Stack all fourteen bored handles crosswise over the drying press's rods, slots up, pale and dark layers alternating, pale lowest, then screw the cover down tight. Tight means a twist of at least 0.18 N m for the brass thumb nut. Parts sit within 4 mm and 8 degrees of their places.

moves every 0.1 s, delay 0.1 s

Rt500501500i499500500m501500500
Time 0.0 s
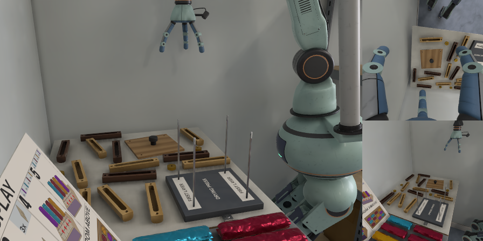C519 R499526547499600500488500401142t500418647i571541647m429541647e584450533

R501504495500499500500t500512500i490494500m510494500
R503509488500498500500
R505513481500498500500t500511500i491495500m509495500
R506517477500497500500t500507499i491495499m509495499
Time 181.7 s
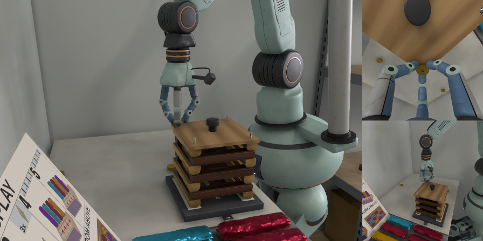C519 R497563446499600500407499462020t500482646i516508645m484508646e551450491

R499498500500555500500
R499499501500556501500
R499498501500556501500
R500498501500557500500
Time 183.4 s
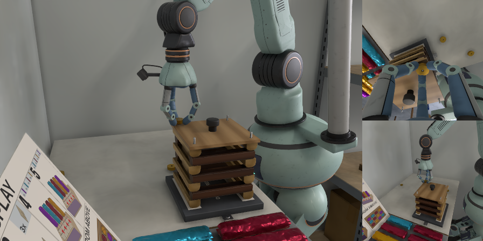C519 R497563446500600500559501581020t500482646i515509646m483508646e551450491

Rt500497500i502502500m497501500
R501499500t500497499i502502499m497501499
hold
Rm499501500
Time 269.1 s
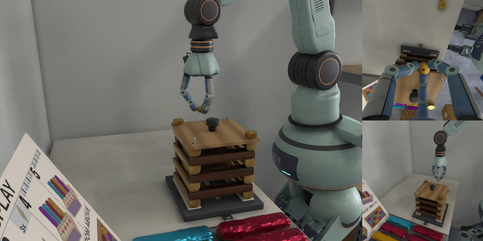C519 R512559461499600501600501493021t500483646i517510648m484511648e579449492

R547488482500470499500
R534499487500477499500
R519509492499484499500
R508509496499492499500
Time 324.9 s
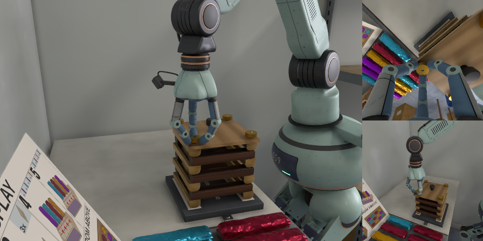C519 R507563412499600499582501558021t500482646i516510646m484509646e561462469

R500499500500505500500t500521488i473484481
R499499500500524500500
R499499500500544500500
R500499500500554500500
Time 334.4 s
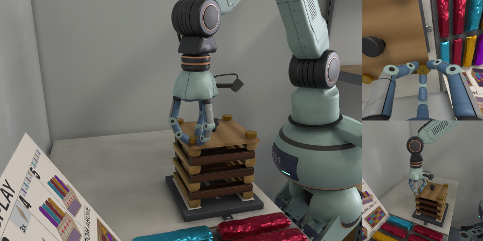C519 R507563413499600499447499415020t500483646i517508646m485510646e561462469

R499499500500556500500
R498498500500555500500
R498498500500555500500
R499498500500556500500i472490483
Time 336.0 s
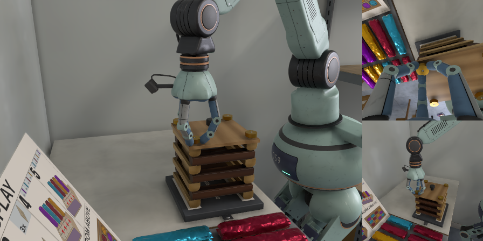C519 R507563412500600499548501587020t500483646i515509645m483509646e561462469

hold
Rt500517492i480491489m522486486
Rt500506498i493497497m508495497
R502498500500496500500t500499500i501500500m499500500
R502499500500477500500t500497500i502502500m497502500
R502499500500456500500t500497499i503502499m497502499
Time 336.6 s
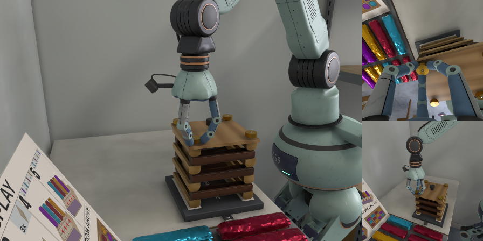C519 R507563412500600499549501587021t500482647i516509646m482509647e561462469

R501500500500446500500
R500500500500443501500
R500500500500444501500
R500500500500445500500t500499500
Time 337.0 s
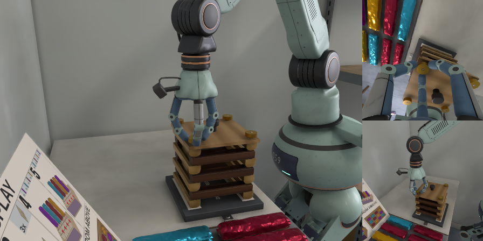C519 R507563412499600499476501597029t500478646i519512645m480511646e562462469

R500500501500444500500i501500501m500501501
R500500501500445500500t500498500
R500500500500444500500
R500501499500444500500
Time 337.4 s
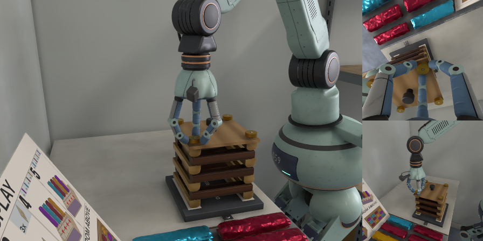C519 R507562413499600499412500548030t500477646i520512646m479511647e562461470

R500501500500444500500
R500500500500444500500
R500499500500444500500
R500500500500444500500i501500501
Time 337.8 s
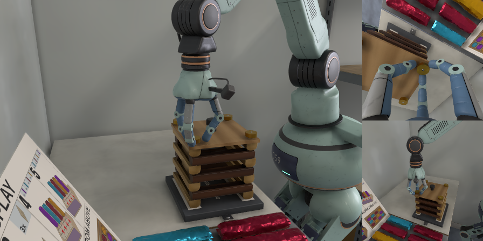C519 R507563412500600499405499468031t500476646i520512646m479512647e561462469

R500500500500445501500t500500501
R500500500500445501500
R500500500500444500500
R500500500500444500500
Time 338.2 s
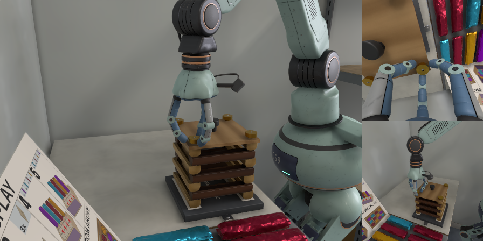C519 R507563412499600499460499408032t500476647i521512647m479512647e562461470

R500500500500444500500
R500500500500445500500
R500500500500444500500
R500500500500445501500
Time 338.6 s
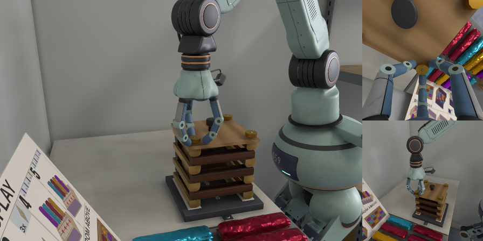C519 R508563412500600499542499409032t500476647i521512647m479512647e561462469

R500500500500445501500
R500500500500444500500
R500500500500444500500
R500500500500445501500
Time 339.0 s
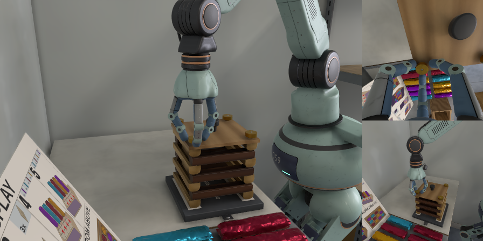C519 R508563412500600499595500470032t500476647i521512647m479512647e561462469

R500500500500444501500
R500500500500449500500
R500500500500467500500
R500500500500488500500
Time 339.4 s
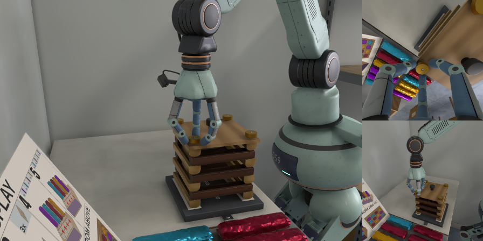C519 R507563412499600499591501541032t500476647i521512647m479512647e562462469

hold
hold
R499500500t500506500i494497500m505497500
R498501500
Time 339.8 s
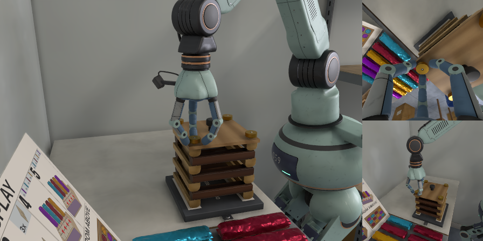C519 R507563412499600499582501558032t500476647i521512647m479512647e562462469

R499501500500501500500t500506500m505497500
R500500500500505500500t500504499i495497498m505497498
R500500500500524500500t500511495i486492492m515492492
R500501500500544500500t500518490i477487485m523487485
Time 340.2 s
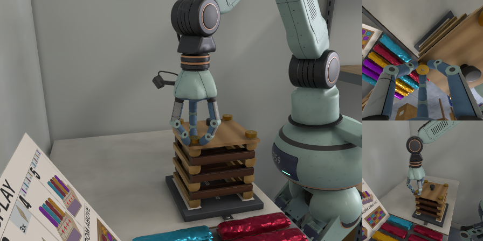C519 R507563412499600499586501551023t500481647i517509647m482510647e561462469

R500500500500554500500i478488486m521487486
R500500501500556500500t500517490i477488485m522487486
R500499501500556500500t500520489i474486483m525485484
R500499500500555500500t500521488i472485481m527485482
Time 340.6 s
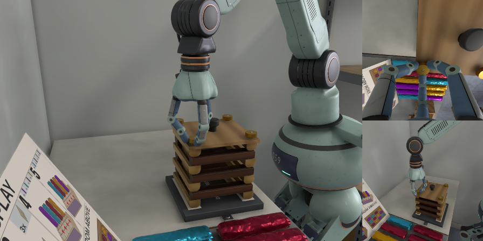C519 R507563412499600499597501475020t500482646i516509646m484509646e561462469

R500499500500556500500m527485481
R500499500500556500500i472485480
R500499500500556499500
R500499500500556500500
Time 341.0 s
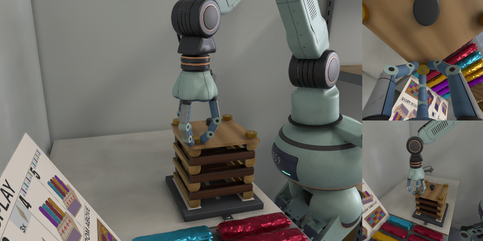C519 R507563412499600499555500417020t500483646i516509646m484509646e561462469

R500499500500556500500
R500499500500556500500
R500499500500555500500
R500499500500555500500
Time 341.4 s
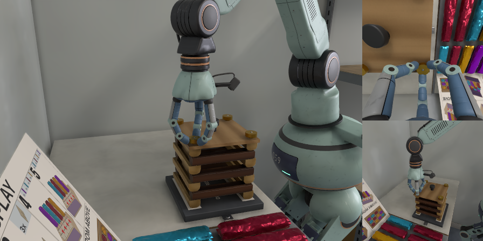C519 R507563413500600500465499406020t500482646i516508646m484509646e561462469

R500499500500556500500
R500499500500556500500
R500499500500556500500
R499499500500556500500
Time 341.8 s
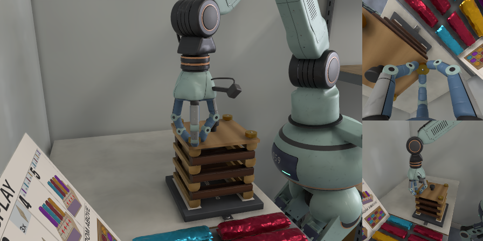C519 R507563413500600499407500462020t500482646i516508646m484509646e561462469

R499499500500556500500
R499499500500556500500
R499499500500556500500
R499499500500555500500
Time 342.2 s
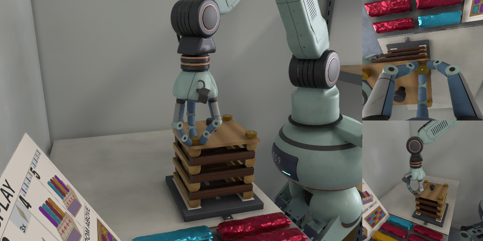C519 R507563412500600499406500535020t500482646i516508646m484509646e561462469

R499499500500556500500
R499499500500555500500
R499499500501556500500
R499499500501556500500
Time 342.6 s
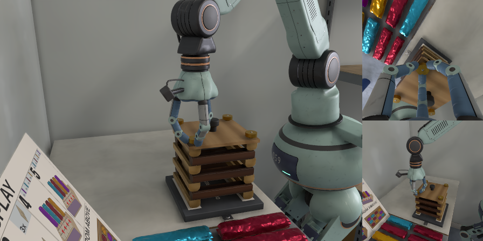C519 R507563412500600499462501593020t500482646i516508646m484508646e561462469

R499499500500556500500
R499499501500552500500
R499499501500533500500
hold
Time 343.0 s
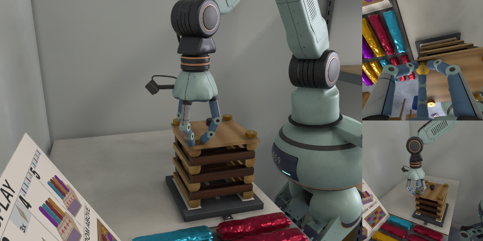C519 R507563412500600499547501588020t500482646i516508646m484508646e561462469

hold
hold
R500499501500499500500t500511495i485492492m515492493
R500499501500494500500t500499500i499500500m501500500
R499499501500475500500t500498500i502501500m498501500
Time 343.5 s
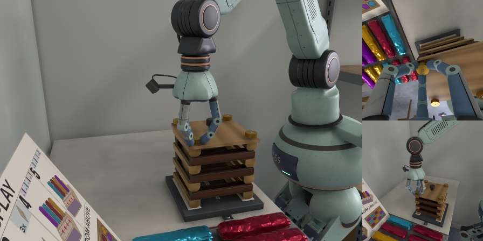C519 R507563412499600499549501587021t500482646i516509646m483508646e561462469

R499499500500455500500t500497500i503502500m497502500
R500500500500446500500m499502499
R500500500500445500500
R500500500500444500500i501500500
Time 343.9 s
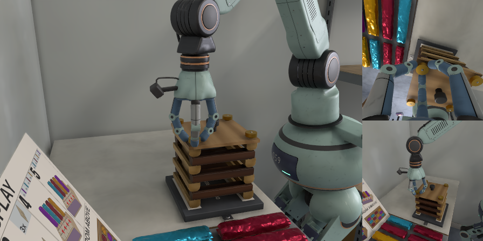C519 R507563412500600499497501600027t500479646i518511646m480510646e561462469

R500500500500444500500
R500500500500445500500i501500500
R500500500500445500500t500499500i501501500m499501500
R500500500500444500500
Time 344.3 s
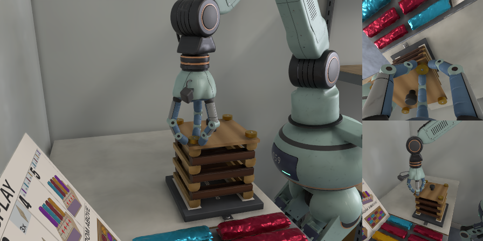C519 R507563412499600499417500556028t500478646i519511646m480510646e561462469

R500500500500446500500t500499500
R500500500500445500500t500499500m500501501
R500500500500444500500
R500500500500445500500t500499500i501500500
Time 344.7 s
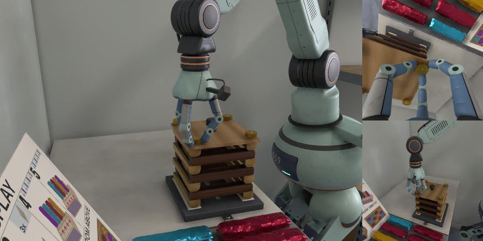C519 R507563412499600499403499477031t500477646i520512646m479512646e561462469

R500500500500444500500
R500500500500444500500
R500500500500445500500
R500500500500444500500
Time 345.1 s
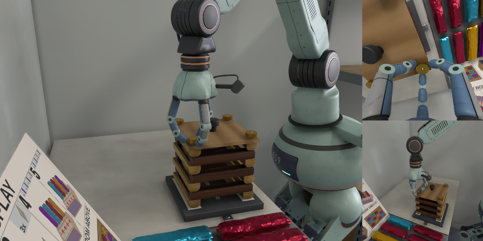C519 R507563412499600499442499418031t500476646i521512646m480512647e561462469

R500500500500445500500
R500500500500444500500
R500500500500444500500
R500500500500444500500
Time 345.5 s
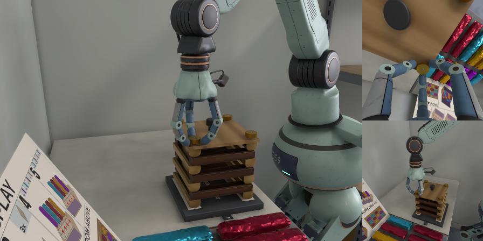C519 R507563412500600499532499405032t500476646i521512646m480512647e561462469

R500500500500445500500
R500500500500445501500
R500500500500445501500
R500500500500445500500
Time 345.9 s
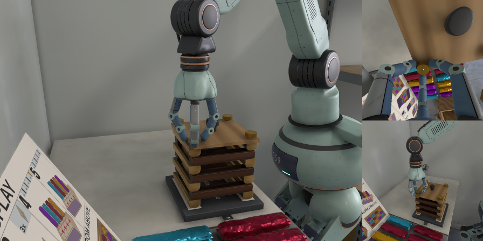C519 R507563412499600499591500459032t500476646i521512646m480512647e561462469

R500500500500444500500
R500500500500444500500
R500500500500448500500
R500500500500468500500
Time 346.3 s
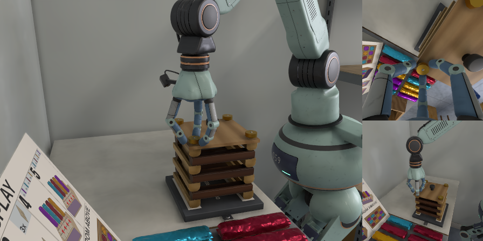C519 R507563412500600499592501539032t500476646i521512646m480512647e561462469

R500500500500488500500
hold
hold
Rt500505500i496498500m505497500
hold
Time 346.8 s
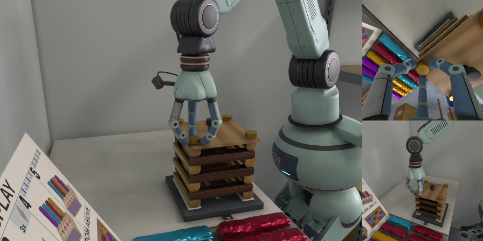C519 R507563412500600499582501557032t500476646i521512646m480512647e561462469

Ri496498500
Rt500505500i496498500m500500499
Rt500504498i494497497m507496496
Rt500513494i483491491m518489490
Rt500515492i479488487m523487487
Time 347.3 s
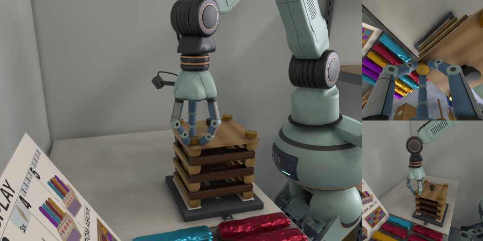C519 R507563412500600499583501556024t500481647i518510647m482511647e561462469

Ri480489488
Rm520488488
Ri481489489
R500500500500504500500
R500500500500522500500t500515492i481488488m521487488
R500499500500541500500
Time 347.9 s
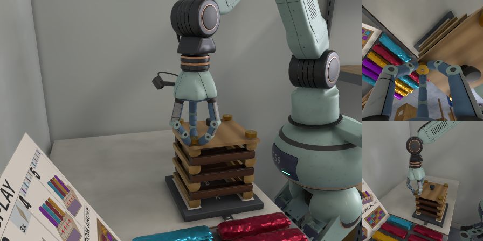C519 R507563412500600499584501554021t500482646i516510646m484510646e561462469

R500499500500549500500t500516492i479488487m521486487
R500500500500550500500t500518490i476487485m523484484
R499500501500551500500t500521488i474486482m525482482
R499499501500552500500i473485481m526482481
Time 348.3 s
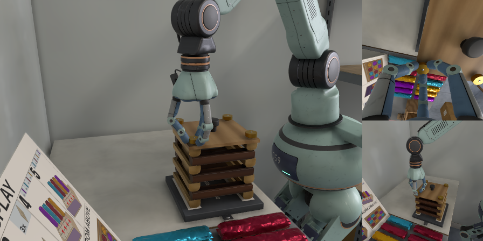C519 R507563412499600499600500490020t500482646i517509646m485510646e561462469

R500499500500551500500
R500499500500551500500
R500499500500552500500
R500499500500552500500
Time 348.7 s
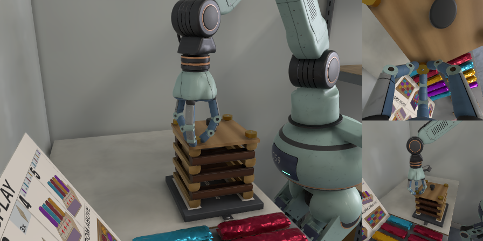C519 R507563412499600499572500430020t500482646i516509646m485510646e561462469

R500499500500552499500m525481481
R500499500500552499500
R500499500500551500500
R500499500500551500500i472487482m524480482
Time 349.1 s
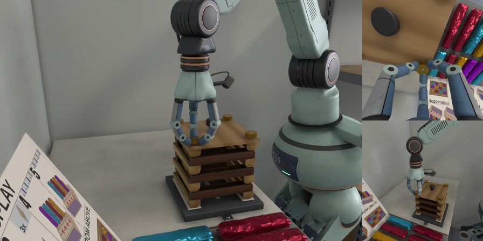C519 R507563412500600499493499400020t500482646i517508646m486511646e561462469

R500499500500552500500
R500499500500551500500m522479482
R501499500500551500500
R501499500500551500500i470490482m521478483
